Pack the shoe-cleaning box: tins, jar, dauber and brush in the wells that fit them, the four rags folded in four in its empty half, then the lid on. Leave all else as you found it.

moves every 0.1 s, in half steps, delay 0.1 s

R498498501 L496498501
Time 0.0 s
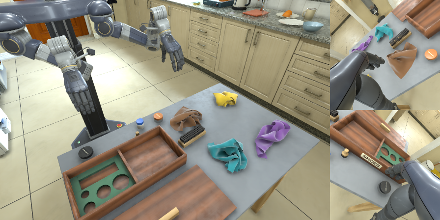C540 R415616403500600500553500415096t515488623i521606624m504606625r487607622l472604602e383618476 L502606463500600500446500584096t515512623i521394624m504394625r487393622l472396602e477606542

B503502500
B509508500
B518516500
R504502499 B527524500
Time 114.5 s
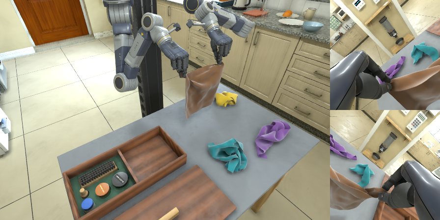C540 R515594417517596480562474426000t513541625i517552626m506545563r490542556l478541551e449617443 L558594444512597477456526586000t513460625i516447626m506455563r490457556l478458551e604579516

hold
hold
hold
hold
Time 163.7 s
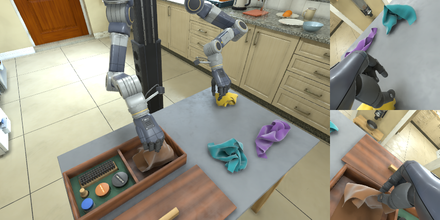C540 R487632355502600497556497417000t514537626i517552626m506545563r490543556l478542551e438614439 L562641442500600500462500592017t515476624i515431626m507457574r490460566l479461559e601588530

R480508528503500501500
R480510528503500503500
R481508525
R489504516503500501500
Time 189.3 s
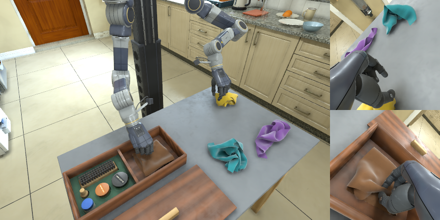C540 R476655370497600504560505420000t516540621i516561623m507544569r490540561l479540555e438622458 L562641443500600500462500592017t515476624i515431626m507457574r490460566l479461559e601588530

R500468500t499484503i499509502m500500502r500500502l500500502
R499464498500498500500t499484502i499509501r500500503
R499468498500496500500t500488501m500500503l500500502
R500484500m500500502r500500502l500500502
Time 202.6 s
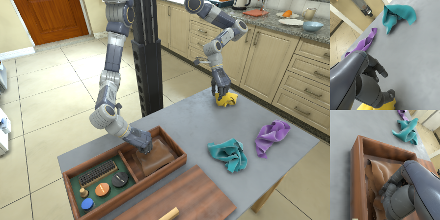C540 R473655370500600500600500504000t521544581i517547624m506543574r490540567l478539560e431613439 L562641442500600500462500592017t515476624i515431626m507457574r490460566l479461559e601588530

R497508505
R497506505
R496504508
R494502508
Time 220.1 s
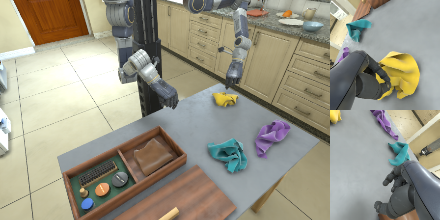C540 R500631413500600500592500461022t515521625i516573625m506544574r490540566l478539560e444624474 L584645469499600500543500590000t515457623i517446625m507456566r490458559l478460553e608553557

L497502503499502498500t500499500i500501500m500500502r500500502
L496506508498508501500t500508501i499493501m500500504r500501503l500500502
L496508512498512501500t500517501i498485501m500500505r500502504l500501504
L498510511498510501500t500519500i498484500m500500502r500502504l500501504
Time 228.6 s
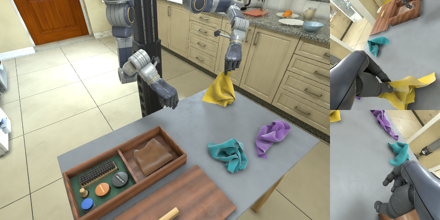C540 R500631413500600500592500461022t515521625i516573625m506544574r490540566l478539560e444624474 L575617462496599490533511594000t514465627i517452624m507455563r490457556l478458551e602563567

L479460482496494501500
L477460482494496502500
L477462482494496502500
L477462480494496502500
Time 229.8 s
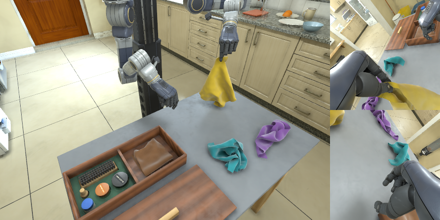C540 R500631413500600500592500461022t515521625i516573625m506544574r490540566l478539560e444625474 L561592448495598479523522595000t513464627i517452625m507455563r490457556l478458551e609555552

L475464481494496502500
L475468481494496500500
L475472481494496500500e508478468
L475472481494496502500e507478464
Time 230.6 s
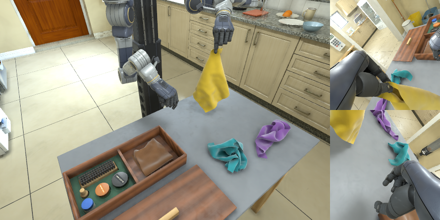C540 R500631413500600500592500461022t515521625i516573625m506544574r490540566l478539560e444625474 L550578439495595469516531594000t513464627i517452625m507455563r490457556l478458551e612548535

L473472482496494501500
L475472481496496499500
L481482487496498499500
hold
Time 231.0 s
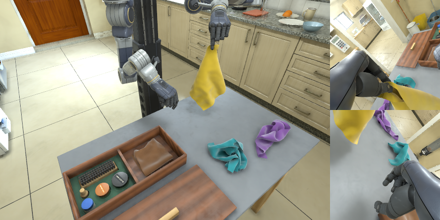C540 R500631413500600500592500461022t515521625i515573625m506544574r490540566l478539560e444625474 L546573435495594467513534593000t513464627i517452625m507455563r490457556l478458551e612545528

hold
hold
L499498503
hold
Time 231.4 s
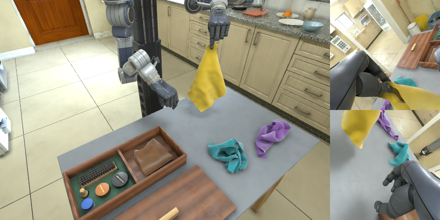C540 R500631413500600500592500461022t515521625i516573625m506544574r490540566l478539560e444625474 L545572435495594466512534593000t513464627i517452625m507455563r490457556l478458551e611545526

hold
hold
hold
hold
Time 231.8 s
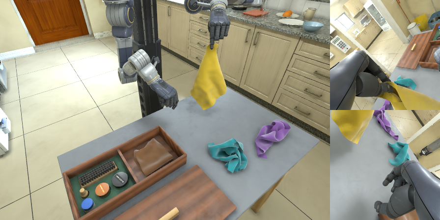C540 R500631413500600500592500461022t515521625i516573625m506544574r490540566l478539560e444625474 L545572435495594466512534593000t513464627i517452625m507455563r490457556l478458551e611545526

hold
hold
hold
hold
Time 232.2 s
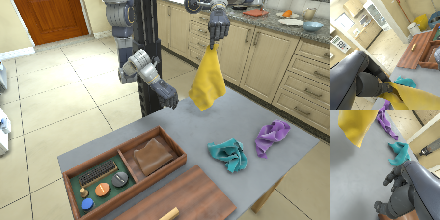C540 R500631413500600500592500461022t515521625i515573625m506544574r490540566l478539560e444625474 L545572435495594466512534593000t513464627i517452625m507455563r490457556l478458551e611545526

hold
hold
hold
hold
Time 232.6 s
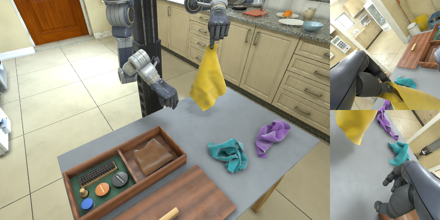C540 R500631413500600500592500461022t515521625i516573625m506544574r490540566l478539560e444625474 L545572435495594466512534593000t513464627i517452625m507455563r490457556l478458551e611545526

hold
hold
hold
hold
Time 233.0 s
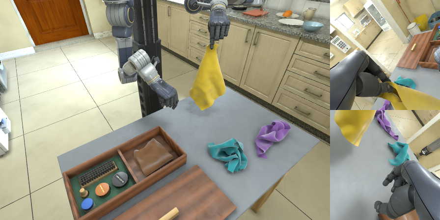C540 R500631413500600500592500461022t515521625i516573625m506544574r490540566l478539560e444625474 L545572435495594466512534593000t513464627i517452625m507455563r490457556l478458551e611545526

hold
hold
hold
hold
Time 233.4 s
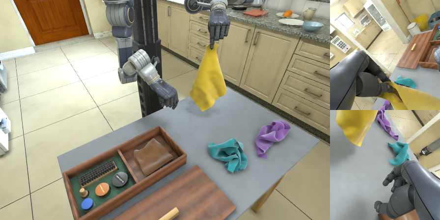C540 R500631413500600500592500461022t515521625i516573625m506544574r490540566l478539560e444625474 L545572435495594466512534593000t513464627i517452625m507455563r490457556l478458551e611545526

hold
hold
hold
hold
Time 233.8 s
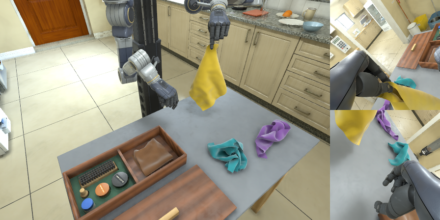C540 R500631413500600500592500461022t515521625i516573625m506544574r490540566l478539560e444625474 L545572435495594466512534593000t513464627i517452625m507455563r490457556l478458551e611545526

hold
hold
hold
hold
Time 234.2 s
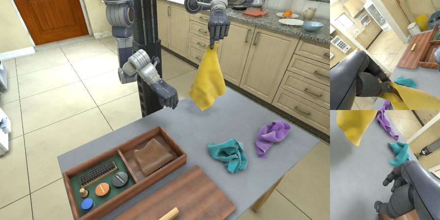C540 R500631413500600500592500461022t515521625i516573625m506544574r490540566l478539560e444625474 L545572435495594466512534593000t513464627i517452625m507455563r490457556l478458551e611545526

hold
hold
hold
hold
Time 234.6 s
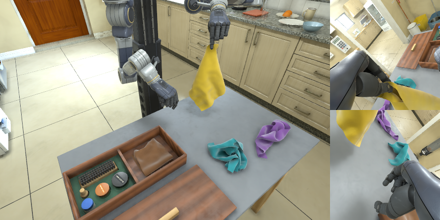C540 R500631413500600500592500461022t515521625i516573625m506544574r490540566l478539560e444625474 L545572435495594466512534593000t513464627i517452625m507455563r490457556l478458551e611545526

hold
hold
hold
hold
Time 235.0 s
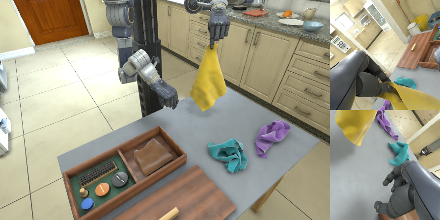C540 R500631413500600500592500461022t515521625i516573625m506544574r490540566l478539560e444625474 L545572435495594466512534593000t513464627i517452625m507455563r490457556l478458551e611545526

hold
R501500502500496500500 L500504506502486499500
R504500505500494500500 L500508513504474501500
R504500505500494500500 L499508515504470501500e497476472
R502498506499494498500 L501508515503470501500e492472469
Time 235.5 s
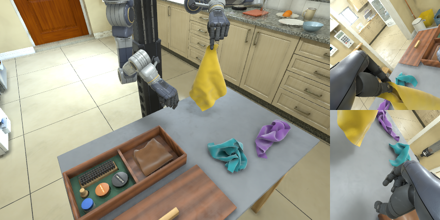C540 R500631413500600500593500464022t515521625i516573625m506544574r490540566l478539560e444624473 L546574436499595468500532595000t513463626i517452625m507455563r490457556l478458551e611542522

R502498506499494498500 L501508515503470501500e492478465
R504500505500494500500 L501508516504470501500e488478458
R504500505500494500500 L503508514504470499500
R504500505500494500500 L501508515504470499500
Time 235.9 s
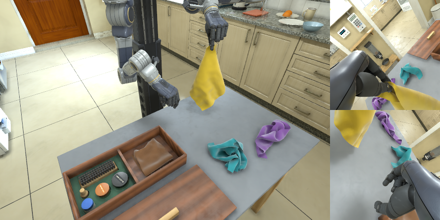C540 R501631414500600500595500468022t515521625i515573625m506544574r490540566l478539560e444624473 L547576439505595471478530593000t513463626i517451625m507455563r490457556l478458551e608537514

R504500505500494500500 L501508515504470501500
R502500506500494500500 L501508515504470501500
R502500506500494500500 L502510512504470501500e475480451
R504500505500494500500 L503512509504472501500
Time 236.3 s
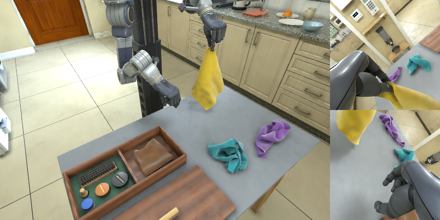C540 R502631415500600500596500473022t515521625i515573625m506544574r490540566l478539560e444624472 L548578442511596475457527586000t512462626i517451625m507455563r490457556l478458551e604533503

R504498505500494500500 L504516507504476501500
R504498507500494500500 L508518504504482501500
R504500507500494500500 L509522501504486501500
R504500505500492500500 L508524499505486503500e494506487
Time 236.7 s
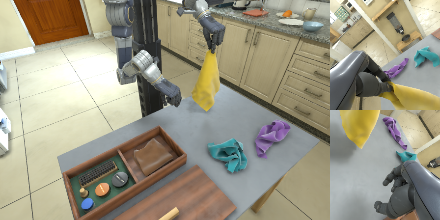C540 R503631416500600500597500477022t515521625i515573625m506544574r490540566l478539560e443624471 L550582443514597480443524578000t512462626i517451625m507455563r490457556l478458551e601533497

R504500505499492498500 L509526497503484503500e492492490
R504500507499494498500 L510526492503486501500e493484492
R502500506500494500500 L511526488503492501500e497492497
R502500506500494500500 L512526485e503502503
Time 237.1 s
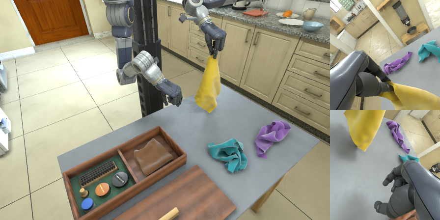C540 R505632417500600500598500483022t515521625i515573625m506544574r490540566l478539560e443624470 L552588442514598485434521573000t512462626i517451625m507455563r490457556l478458551e600532495

R504498507500494500500 L514528480
R506498506500494500500 L516528478501500502500
R504500505500494500500 L516528478
R504500505500494500500 L514528478501500502500
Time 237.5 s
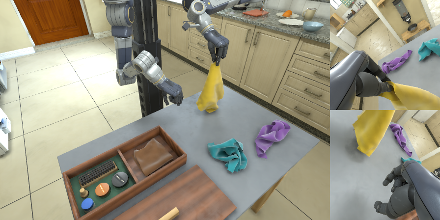C540 R505632418500600500599500487022t515521625i515573625m506544574r490540566l478539560e443624469 L555594438513598485434520572000t512462626i517451625m507455563r490457556l478458551e601534496

R504500507500494500500 L513528477
R502500506500494500500 L515528476502500499500e503528497
R502500506500494500500 L515528476
R504498505500494500500 L516528478500500500500
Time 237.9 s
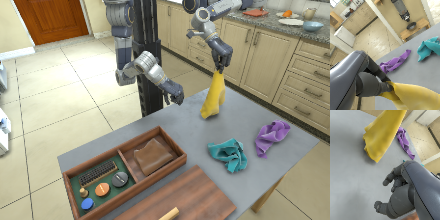C540 R506632419500600500600500492022t515521625i515573625m506544574r490540566l478539560e443624468 L559600432513598487434518573000t512462626i517451625m507455563r490457556l478458551e602539496

R504498505500494500500 L514528478501500502500
R504500505500494500500 L514528478
R504500507500494500500 L513528477
R504500507499494498500 L513528477498504501500
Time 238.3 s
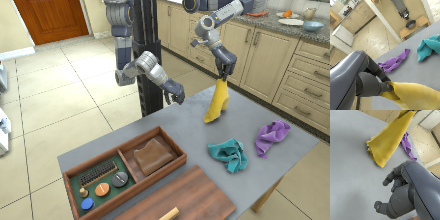C540 R508632420500600500600500497022t515521625i515573625m506544574r490540566l478539560e442623466 L563608426512599488434517573000t512462626i517451625m507455563r490457556l478458551e602545495

R504500505499492498500 L513526475e499510498
R504500505500494500500 L513528477500504500500
R502500506500494500500 L513528477
R502498506500494500500 L513528477500504500500
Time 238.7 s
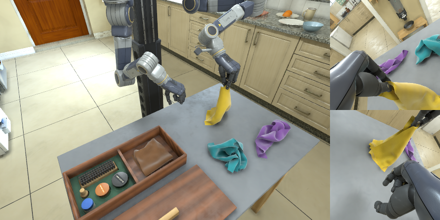C540 R509632421500600500600500502022t515521625i515573625m506544574r490540566l478539560e442624465 L566614420511599487436517575000t512462626i517451625m507455563r490457556l478458551e602548494

R504498507500494500500 L513528477
R504500507500494500500 L513528477498504501500
R504500505500494500500 L513528477498504501500e496514495
R504500505500494500500e494496487 L515526476499504498500e495510491
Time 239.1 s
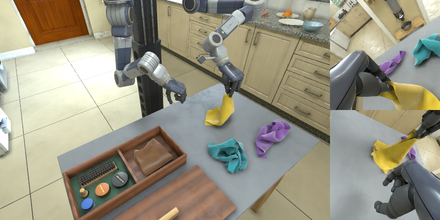C540 R510632422500600500600500507022t515521625i515573625m506544574r490540566l478539560e442623464 L569621414510599487438517577000t512462626i517451625m507455563r490457556l478458551e601551493

R504500507500494500500e493498485 L513526477e495514491
R502500506500494500500 L511528477498504501500e496516495
R504498505500492500500 L510524480498510501500
R504500507500494500500 L511522482500514500500
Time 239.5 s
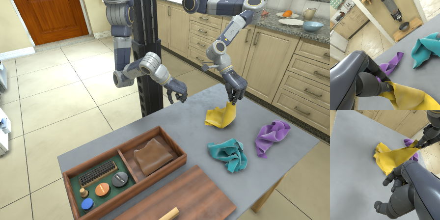C540 R511632422500600500599500511022t515521625i515573625m506544574r490540566l478539560e441623462 L572627409511599487440517578000t512462626i517451625m507455563r490457556l478458551e600554492

R504500507500494500500 L513522483500516500500
R504500505500494500500 L513520483498518501500
R504500505500494500500 L511520484498518501500
R502500506499494498500 L511520484500516500500
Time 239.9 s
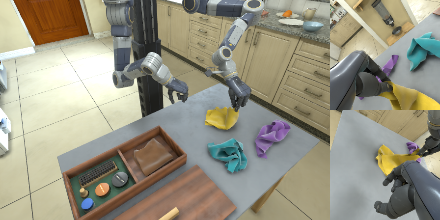C540 R512632423500600500599500516022t515521625i515573625m506544574r490540566l478539560e441622460 L575632405509599485450517585000t512462626i517451625m507455563r490457556l478458551e601556493

R502498506497494499500 L511520484500516500500
R504498505500494500500 L510518486498516501500e500500500
L506510494e500500500
L501502497
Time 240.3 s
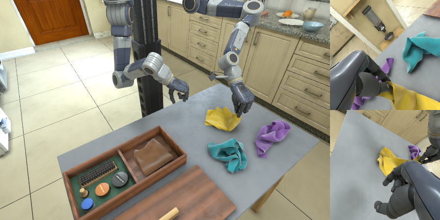C540 R513632424500600500598500521022t515521625i515573625m506544574r490540566l478539560e441622459 L578637400507599484462517591000t512462626i517451625m507455563r490457556l478458551e601557494

R499500503
hold
hold
hold
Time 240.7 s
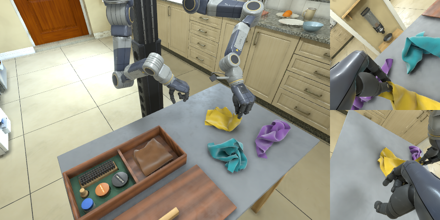C540 R513632424500600500598500521022t515521625i515573625m506544574r490540566l478539560e441622459 L577637400506598484462517591000t512462626i517451625m507455563r490457556l478458551e601557494

R516500505500514500500t500502500i500498500 L501500502500516500500
R532504508500528500500t500505499i500497500 L503500501502530499500
R539504510498534501500t500502500i500498500 L504500501502534499500
R539504510497534499500t500506499i500496499m500500499r500500499e506500506 L503502501502534499500e499462496
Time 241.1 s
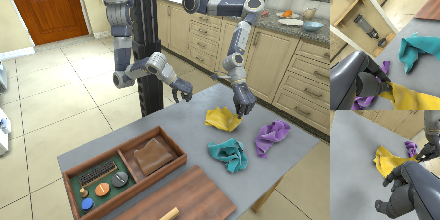C540 R519633425500600500600500504018t515524624i516570625m506544574r490540566l478539560e443623461 L578638400504599484479516596000t512462626i517451625m507455563r490457556l478458551e602554495

R539504510499534498500t500499500i500501500m501500500r499500500e507502508 L502500499501534502500
R537504509500534500500i500501500m500500501r500500501 L500500500501534502500
R537504509500534500500m500500501r500500501 L500502500502534499500
R536506507499532498500i499500500 L501498497500532500500
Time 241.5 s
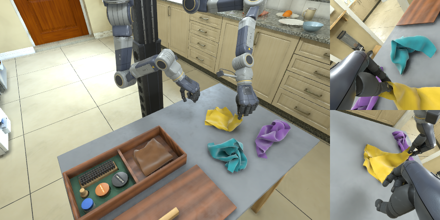C540 R528634427500600500597501477018t515524624i516571625m506543574r490540566l478539560e444623462 L578639400500599485505515599000t512461626i517451625m507455563r490457556l478458551e598541490

R527504506499524498500 L503492495498524501500e458452457
R516502505500518500500 L502494499500516500500e489494487
R515500506498514501500 L499502504503514501500
R517500507498514501500 L499504504503514501500e496506495
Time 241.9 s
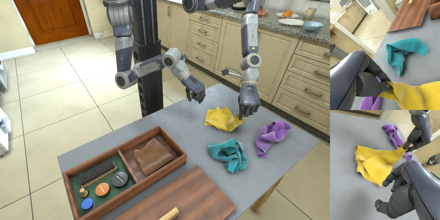C540 R532635428500600501593500464019t515524624i515571625m506543574r490540566l478539560e446623461 L579638399497599485519515597000t512461626i517451625m507455563r490457556l478458551e594536485

R519502506500516500500 L500500500500516500500
R525506506500524500500 L500500500500524500500
R532508506499528498500 L502500499502526499500e497516491
R534510506499524498500 L501500502502516499500
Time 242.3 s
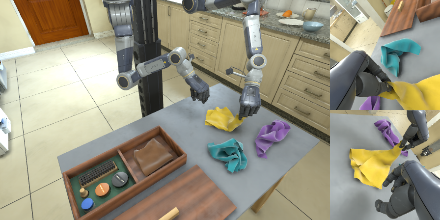C540 R538636429499600500586500449019t515524624i515571625m506543574r490540566l478539560e448622457 L579639399495599487534514593000t512461626i517451625m507455563r490457556l478458551e593537484

R533512504500518500500
R532514502500514500500
R530514502499514498500
R530514502499514498500 L498498501
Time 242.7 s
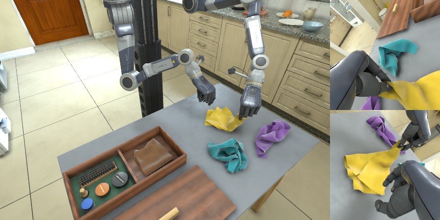C540 R547640429500600500578500437019t515524624i515571625m506543574r490540566l478539560e454620452 L579639399494599488538514592000t512461626i517451625m507455563r490457556l478458551e593538484

R530516502500514500500
R530516502500514500500
R526514502500512500500
R515506499499508498500
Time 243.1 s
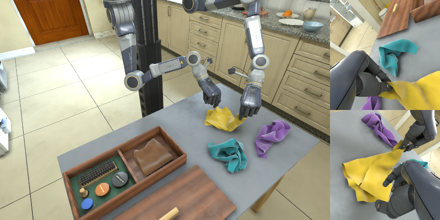C540 R553643430500600500571500430019t515524624i515571625m506543574r490540566l478539560e459618449 L579639399494599487538514592000t512461626i517451625m507455563r490457556l478458551e593538484

R503500501
hold
hold
hold
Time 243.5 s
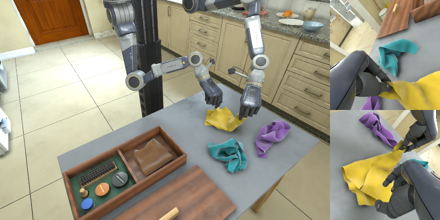C540 R554644430500600500570500428019t515524624i515571625m506543574r490540566l478539560e461618448 L579639399494599487538514592000t512461626i517451625m507455563r490457556l478458551e593538484

hold
Le506510504
Le513516514
Le518526517
Le517524520
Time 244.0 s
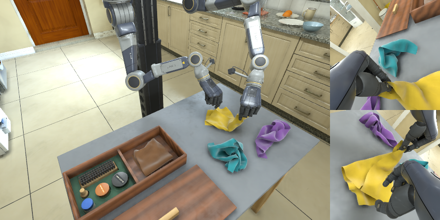C540 R554644430500600500570500428019t515524624i515571625m506543574r490540566l478539560e461618448 L579639399494599488538514592000t512461626i517451625m507455563r490457556l478458551e595540486

Le513524514
Le514528516
Le515530520
Le515532518
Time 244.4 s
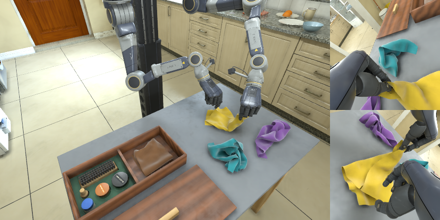C540 R554644430500600500570500428019t515524624i515571625m506543574r490540566l478539560e461618448 L579639399494599488538514592000t512461626i517451625m507455563r490457556l478458551e599546491

Re500498500 Le512532517
Le510536516
Le509534520
Le507542515
